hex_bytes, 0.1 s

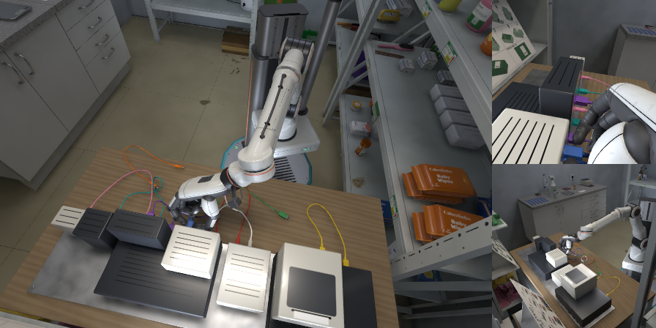R -125 703 254, -18 88 -45, -95 -4 31, 11, tips 24 43 155, 25 89 157, 9 62 105, -14 57 94, -30 55 85. Base. Camera 810, 5 82 57, 100 -5 0

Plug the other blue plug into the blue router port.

7EC82E76680B7F67E8EDF800800800800800800800800800800800800800800800800800800
